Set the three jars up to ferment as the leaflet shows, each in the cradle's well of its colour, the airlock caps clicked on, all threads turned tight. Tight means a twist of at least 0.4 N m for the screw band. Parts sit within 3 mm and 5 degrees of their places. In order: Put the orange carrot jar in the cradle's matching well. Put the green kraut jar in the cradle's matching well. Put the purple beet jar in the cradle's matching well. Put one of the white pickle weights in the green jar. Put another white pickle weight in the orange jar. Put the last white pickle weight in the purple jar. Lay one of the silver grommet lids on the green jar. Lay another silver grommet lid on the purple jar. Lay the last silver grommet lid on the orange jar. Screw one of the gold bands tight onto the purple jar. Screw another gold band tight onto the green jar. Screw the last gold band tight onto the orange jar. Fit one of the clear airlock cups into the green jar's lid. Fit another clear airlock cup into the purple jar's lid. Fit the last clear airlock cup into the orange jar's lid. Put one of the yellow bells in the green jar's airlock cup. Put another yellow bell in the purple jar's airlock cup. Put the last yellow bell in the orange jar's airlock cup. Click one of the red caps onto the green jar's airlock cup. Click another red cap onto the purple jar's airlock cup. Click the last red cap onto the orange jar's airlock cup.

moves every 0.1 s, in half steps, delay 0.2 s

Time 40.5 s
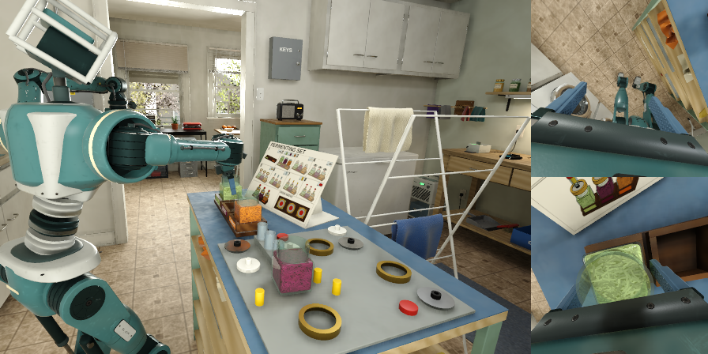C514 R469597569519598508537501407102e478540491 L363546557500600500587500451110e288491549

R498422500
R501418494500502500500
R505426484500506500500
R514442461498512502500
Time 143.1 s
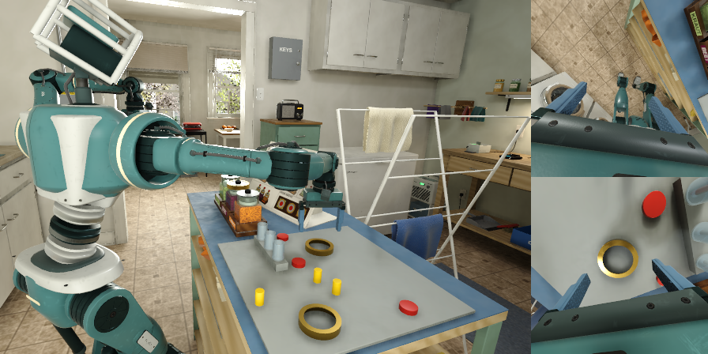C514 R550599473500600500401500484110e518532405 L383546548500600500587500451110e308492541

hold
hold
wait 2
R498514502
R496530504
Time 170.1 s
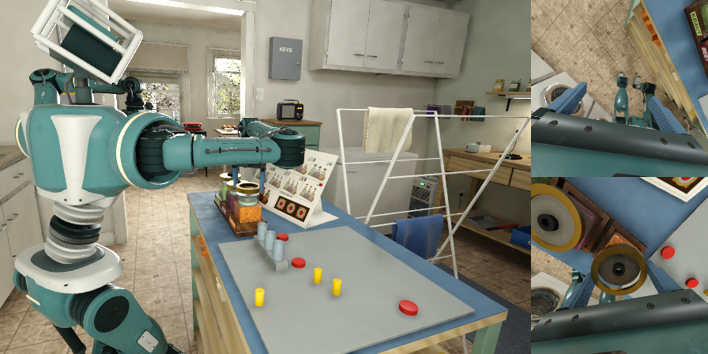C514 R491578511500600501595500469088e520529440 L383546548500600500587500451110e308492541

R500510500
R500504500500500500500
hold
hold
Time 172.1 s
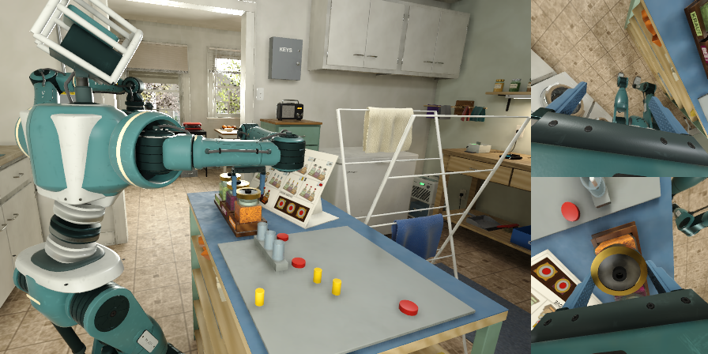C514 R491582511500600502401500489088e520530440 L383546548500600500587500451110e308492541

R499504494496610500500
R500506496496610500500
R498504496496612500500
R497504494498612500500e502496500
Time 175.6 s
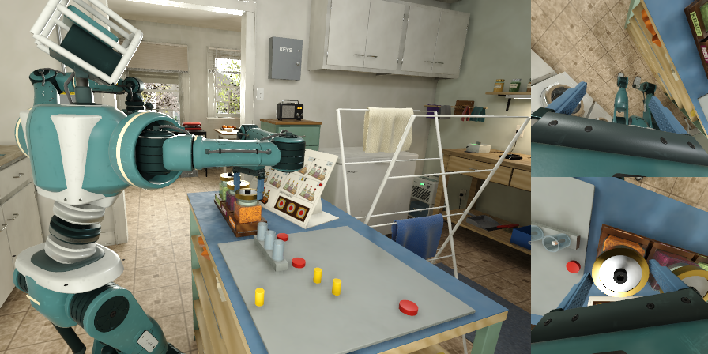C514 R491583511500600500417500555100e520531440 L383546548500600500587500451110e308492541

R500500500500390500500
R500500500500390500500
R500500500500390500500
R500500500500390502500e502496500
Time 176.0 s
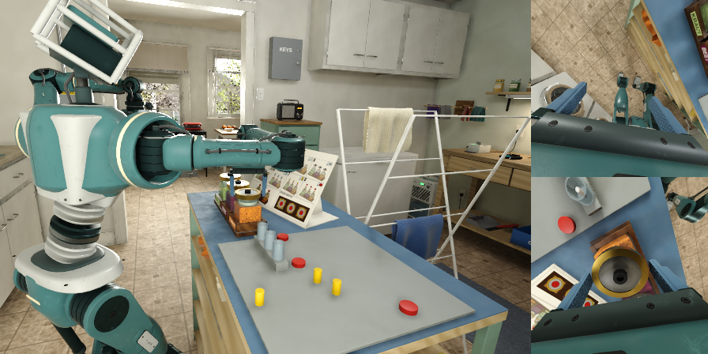C514 R491583511500600500403500478100e520531440 L383546548500600500587500451110e308492541

R500502500500390502500
R500500500500394500500
R500500500500426500500
R500500500500468500500
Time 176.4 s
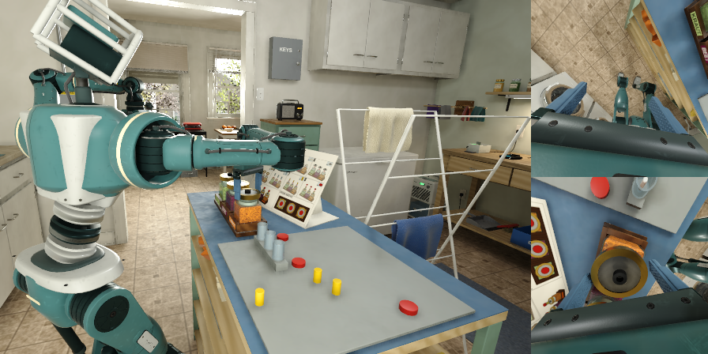C514 R491583511500600500457500410100e520531440 L383546548500600500587500451110e308492541

hold
R500500500
R500500500500502500460
R500500500500500500460
R500500500500500500460
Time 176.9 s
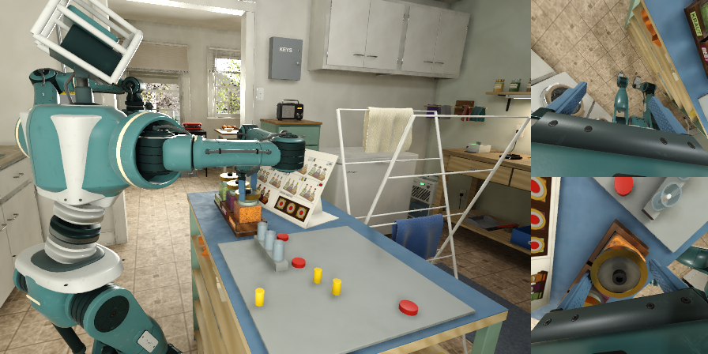C514 R491583511500600500470500405100e520531440 L383546548500600500587500451110e308492541

R500500500500500500460
R500500500500502500490
R500500500500532500490
R500500500500570500490
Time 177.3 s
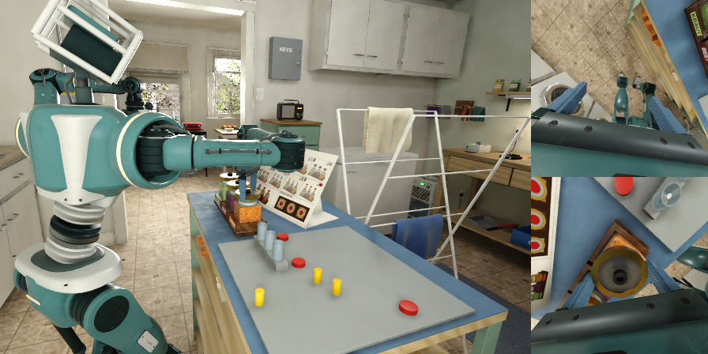C514 R491583511500600500470500405088e520531440 L383546548500600500587500451110e308492541

R500500500500592500500e502496498
R500500500500596500500
R500500500500598500500
R500500500500598500500
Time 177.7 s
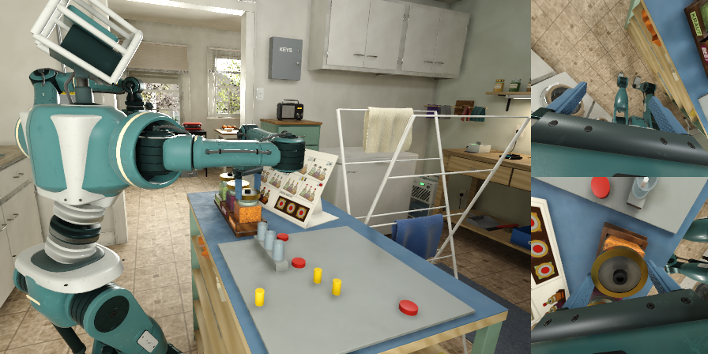C514 R491583511500600500427500431088e520531440 L383546548500600500587500451110e308492541

R500500500500598500500
R502500500500598500500
R502500500500598500500e502494500
R502500500500598500500
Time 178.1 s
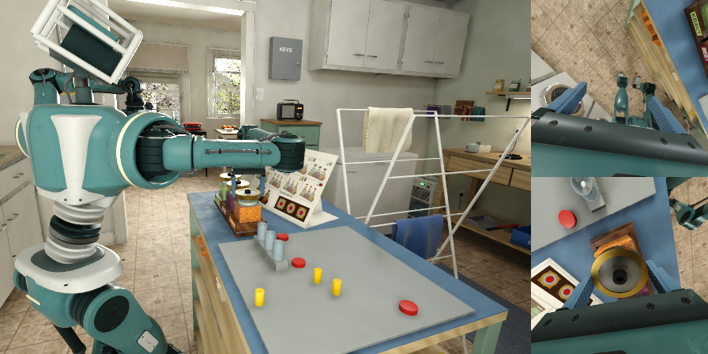C514 R491583511500600501401500487088e520531440 L383546548500600500587500451110e308492541

R500500498500596500500
R502500498498596500500
R502500498498598500500
R502500498498596500500
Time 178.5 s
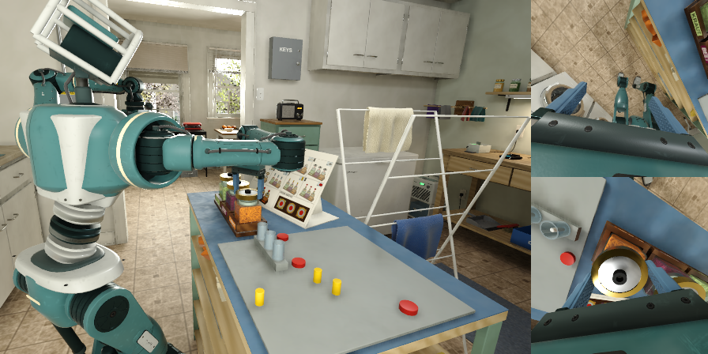C514 R491583511500600501417499555088e520531440 L383546548500600500587500451110e308492541

R502500498498574500500
R502500498498544500500
R502500496500528500500
R502500496500524500500
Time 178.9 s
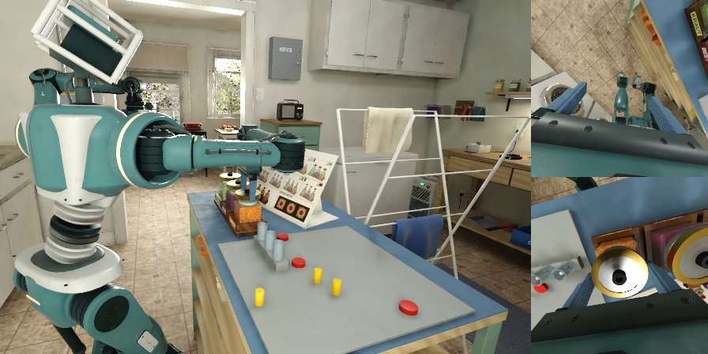C514 R491583511500600501467499594088e520531440 L383546548500600500587500451110e308492541

R502500498498524500500e502492500
R502500498498524500500
R502500498498524500500
R502500496498524500500
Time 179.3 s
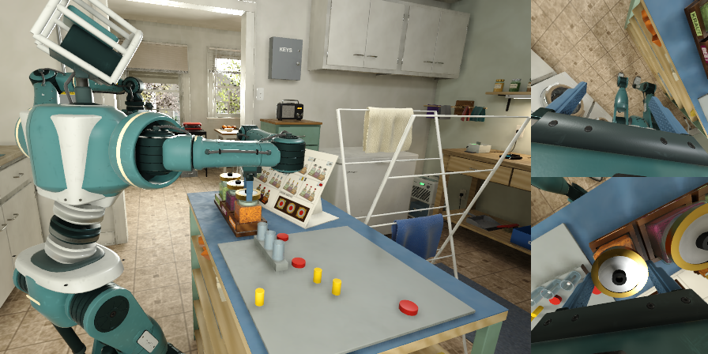C514 R491583511500600501486499599088e520531440 L383546548500600500587500451110e308492541

R502500496498526500500
R502500496498526498500
R502500496498522498500
R500500500500498500500
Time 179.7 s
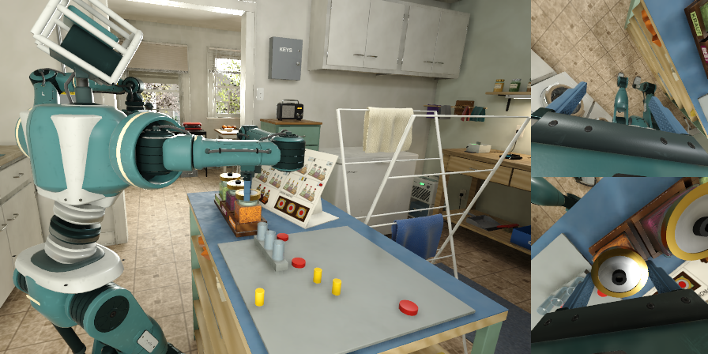C514 R491583511500600501503499600088e520531440 L383546548500600500587500451110e308492541

hold
hold
hold
hold
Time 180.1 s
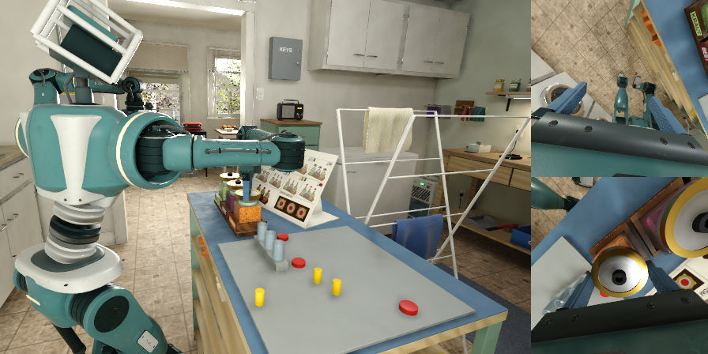C514 R491583511500600501504499600087e520531440 L383546548500600500587500451110e308492541

R500500500500500500517
hold
hold
R500500500
R500498500
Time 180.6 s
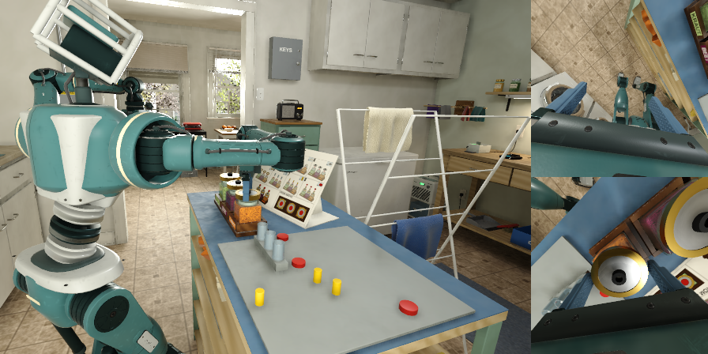C514 R491583511500600501504499600100e520531440 L383546548500600500587500451110e308492541

R500488500
R500474500
R500478500
hold
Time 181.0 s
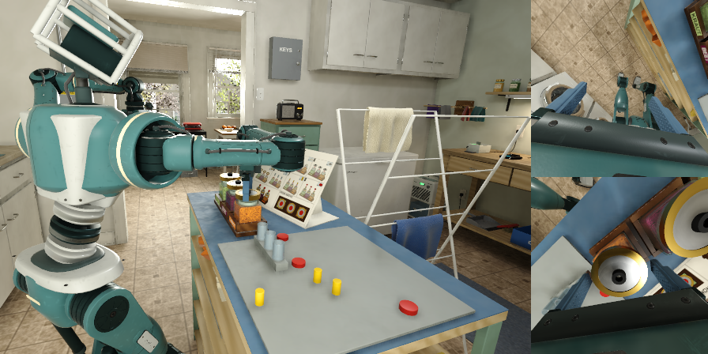C514 R491582511500600501504499600104e520530440 L383546548500600500587500451110e308492541

hold
R502478496500486500460
R503456488500470500460
R511450471502458500460
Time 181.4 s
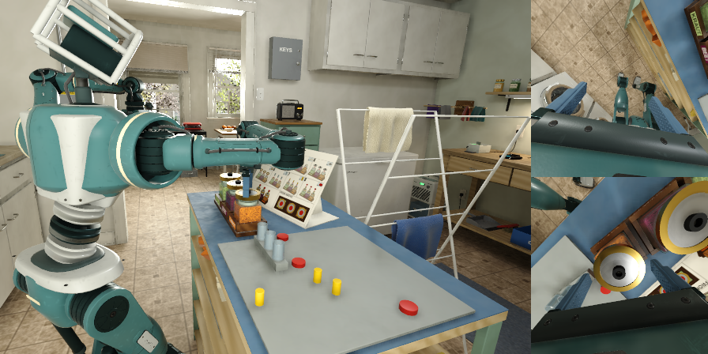C514 R491580511500600501503499600104e520529440 L383546548500600500587500451110e308492541

R522462452500448502460
R528484437500440502468
R530504431500436500500
R530520431500434498500
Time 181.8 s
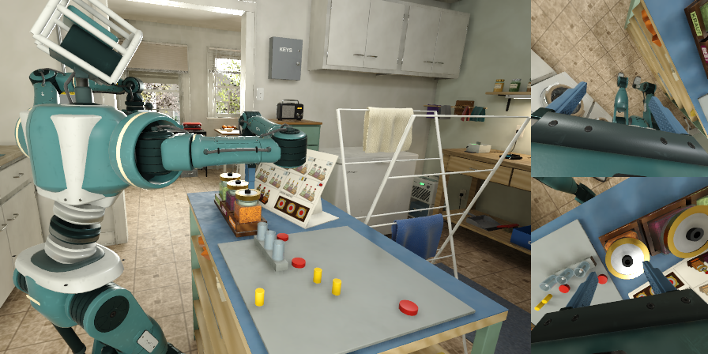C514 R494570503499600501470499595070e521527430 L383546548500600500587500451110e308492541

R528528435500434500500
R528536437498434500500
R528542437500434500500
R525552443500440498500
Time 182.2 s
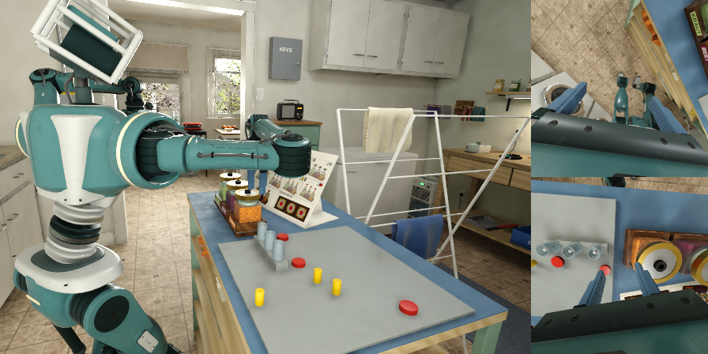C514 R501575489499600501429499570052e520530414 L383546548500600500587500451110e308492541

R520556454500448498500
R512550473500464500500
R505538489500482500500
R502520498500494500500
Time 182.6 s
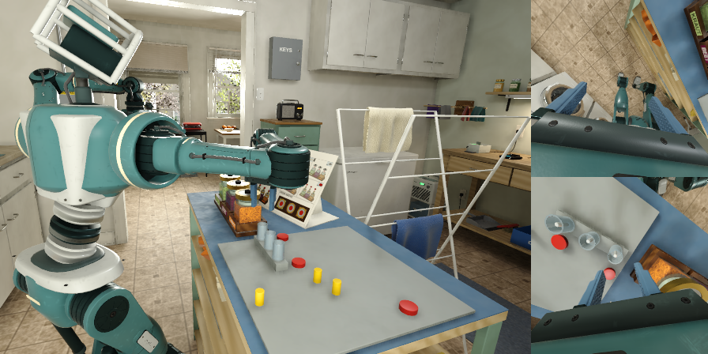C514 R505584479500600501408500539052e518531404 L383546548500600500587500451110e308492541

hold
R500500500
hold
hold
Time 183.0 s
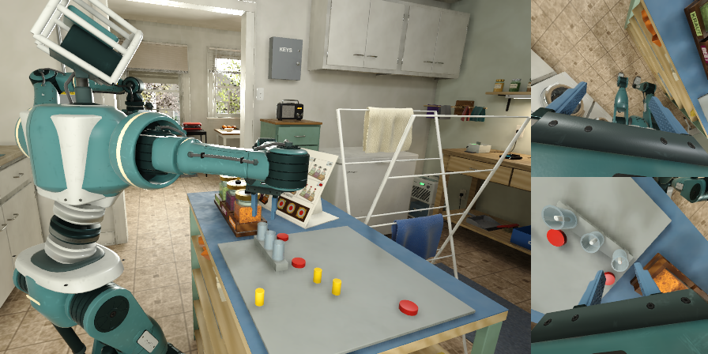C514 R506589478500600501405499531052e517532402 L383546548500600500587500451110e308492541

R498514500
R494530499
R494540497
R498540498
R500536500500500498500
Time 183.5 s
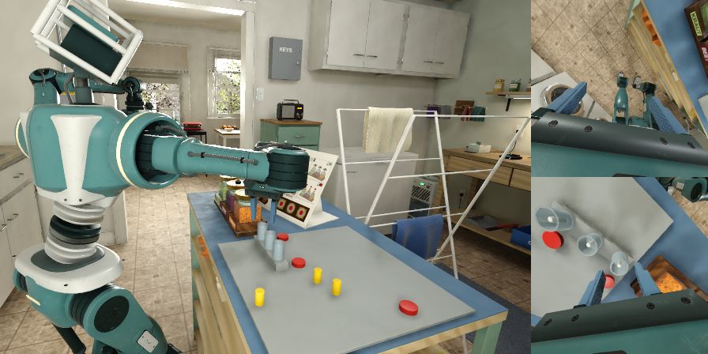C514 R505594478500600501405499531052e517532402 L383546548500600500587500451110e308492541

R500530500
R500522500
R500516498
R500508500
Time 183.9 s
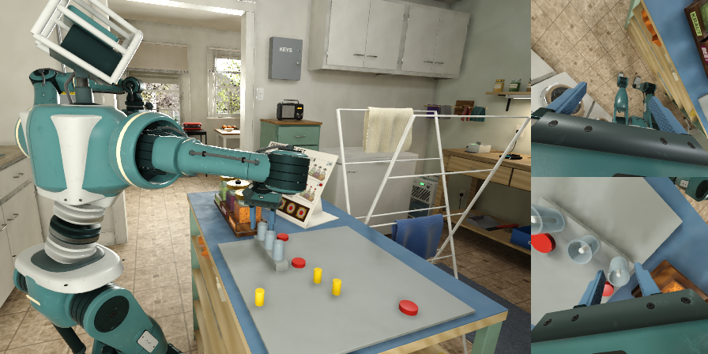C514 R505601478500600500405500531052e517534403 L383546548500600500587500451110e308492541

hold
R500500500
hold
R500500500500500500460
R500500500500500500460
R500500500500500500460
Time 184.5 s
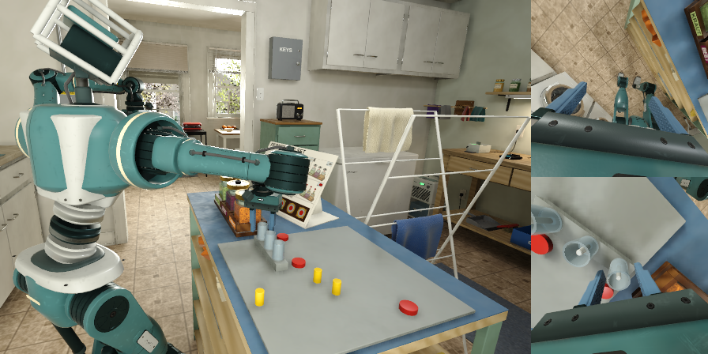C514 R505602478500600501405500531052e517534403 L383546548500600500587500451110e308492541

R500500500500500500460
R500500500500500500466
hold
R500496500
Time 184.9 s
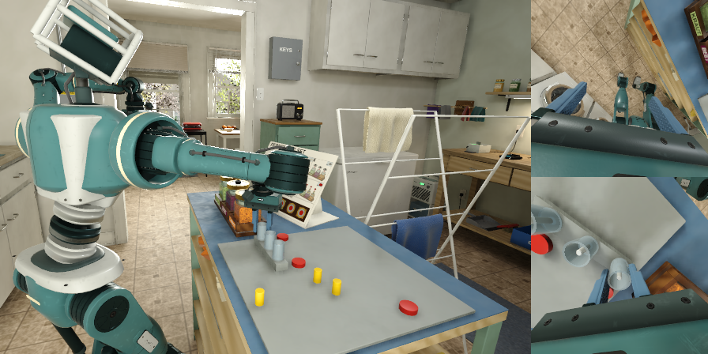C514 R505602478500600501405500531033e517534403 L383546548500600500587500451110e308492541

R500478500
R500454500500498500500
R498428502500488502500
R497410506500474502500
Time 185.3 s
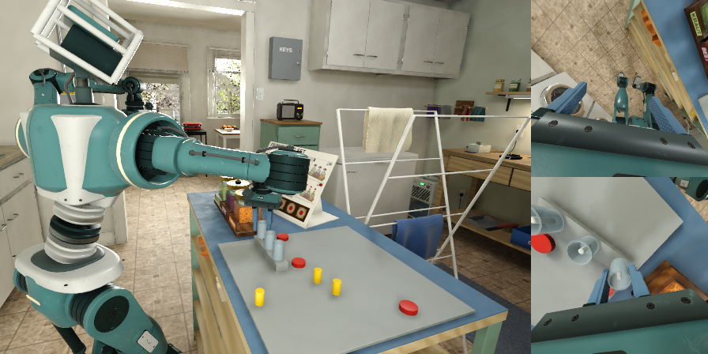C514 R505598478500600501405500531032e517533403 L383546548500600500587500451110e308492541

R493394515500460500500e505478516 Le500500500
R490386523500448500500
R487382537500442500500
R480390550498438502500
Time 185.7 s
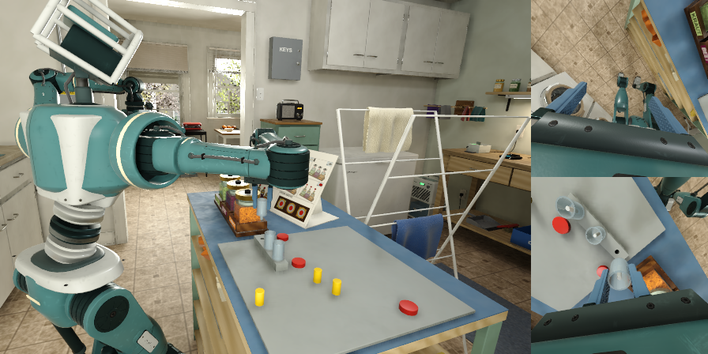C514 R504576480501600501400500504032e518529405 L383546548500600500587500451110e308492541

R474404569498434502500
R469420583500434500500
R467442595502434500500e498460611
R463460602502434500500e489454603
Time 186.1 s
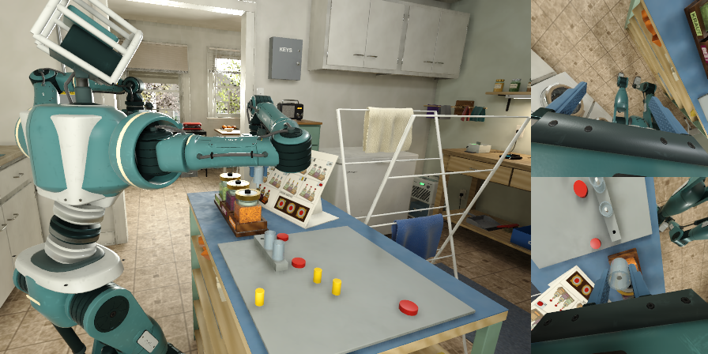C514 R499555493500600500409500458032e521524425 L383546548500600500587500451110e308492541

R461476606502436500500e479448600
R461490606502436500500e473464601
R464500608502434500500e467482601
R462510610502434500500
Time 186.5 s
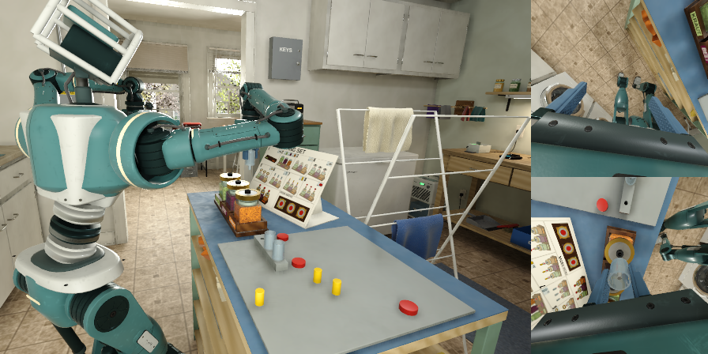C514 R491549515500600500439500421032e517514447 L383546548500600500587500451110e308492541

R460518612502436500500
R460522612502436500500
R460528614502436500500
R460532614504438500500
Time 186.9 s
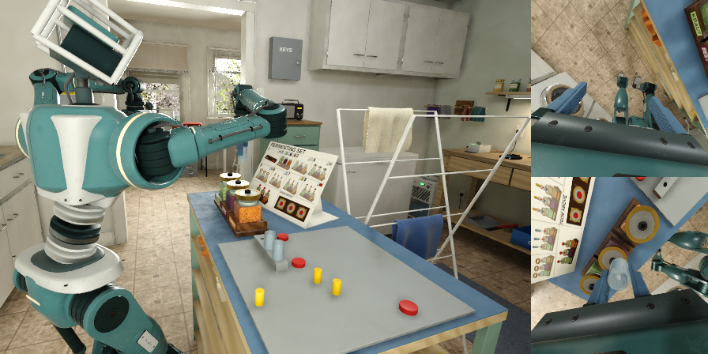C514 R482551538500600499483499402032e507514469 L383546548500600500587500451110e308492540

R464534608504444500500
R469534595502452498500
R473532579502464498500
R479530560502474500500
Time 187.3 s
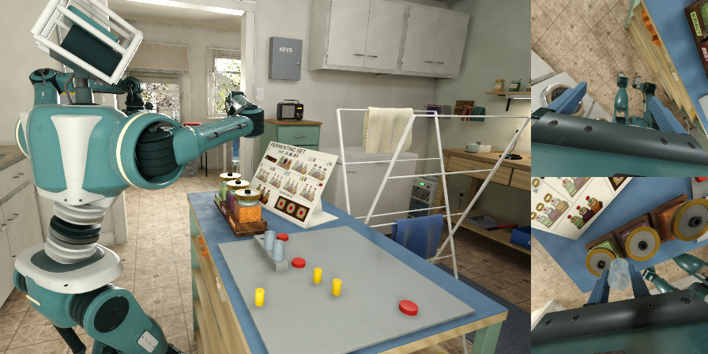C514 R474557558499600499520500402032e495516484 L383546548500600500587500451110e308492540

R489528537502484500500
R498526518502492500500
R501518508
hold
